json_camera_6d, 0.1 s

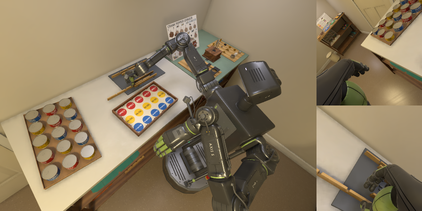R -203 -161 1078, -13 60 79, -67 -64 37, 26, tips 15 26 124, 24 67 126, 7 68 125, -10 41 66, -22 39 59. L 44 164 644, -11 59 80, 92 -23 31, 96, tips 15 12 123, 21 -106 124, 4 -106 125, -13 -107 122, -28 -104 102. Base. Camera 851, 12 -59 -80
{"right": {"position": [-0.203, -0.161, 1.078], "rotation": [-0.728, 0.483, -0.487, -0.674, -0.637, 0.374], "gripper": 0.026, "thumb": [0.015, 0.026, 0.124], "index": [0.024, 0.067, 0.126], "middle": [0.007, 0.068, 0.125], "ring": [-0.010, 0.041, 0.066], "little": [-0.022, 0.039, 0.059]}, "left": {"position": [0.044, 0.164, 0.644], "rotation": [-0.366, -0.772, 0.520, 0.924, -0.232, 0.305], "gripper": 0.096, "thumb": [0.015, 0.012, 0.123], "index": [0.021, -0.106, 0.124], "middle": [0.004, -0.106, 0.125], "ring": [-0.013, -0.107, 0.122], "little": [-0.028, -0.104, 0.102]}, "base": [0.000, 0.000, 0.000]}

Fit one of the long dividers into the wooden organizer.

{"right": {"position": [-0.206, -0.151, 1.091], "rotation": [-0.729, 0.488, -0.480, -0.674, -0.638, 0.373], "gripper": 0.018, "thumb": [0.015, 0.030, 0.124], "index": [0.024, 0.061, 0.126], "middle": [0.007, 0.064, 0.125], "ring": [-0.010, 0.041, 0.066], "little": [-0.021, 0.039, 0.059]}, "left": {"position": [0.044, 0.163, 0.644], "rotation": [-0.366, -0.772, 0.520, 0.924, -0.231, 0.306], "gripper": 0.096, "thumb": [0.015, 0.012, 0.123], "index": [0.021, -0.106, 0.124], "middle": [0.004, -0.106, 0.125], "ring": [-0.013, -0.107, 0.122], "little": [-0.028, -0.104, 0.102]}, "base": [0.000, 0.000, 0.000]}
